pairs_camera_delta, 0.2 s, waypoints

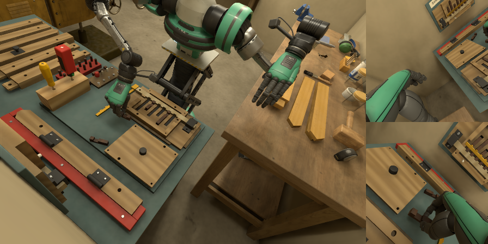R -254 -40 789, -20 60 78, -38 68 -62, 2, tips 15 36 124, 16 60 125, 7 45 63, -10 43 56, -22 42 51. L 266 -103 642, -21 60 77, 54 -58 61, 96, tips 15 12 123, 21 -106 124, 4 -106 125, -13 -107 122, -28 -104 102. Base. Camera 1515, 21 -61 -77

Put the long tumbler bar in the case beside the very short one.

R: position x=+16 y=-6 z=+6 rotation rx=+2.2 ry=-5.4 rz=-7.5 grip=-1 thumb thumb_x=+1 thumb_y=+10 thumb_z=-3 index index_x=+1 index_y=-10 index_z=-3 middle middle_x=+0 middle_y=-1 middle_z=+0 ring ring_x=+0 ring_y=+0 ring_z=+0 little little_x=+1 little_y=-1 little_z=+0 | L: position x=+0 y=+0 z=+0 | base forward=+0 left=+0 turn_left=+0.0
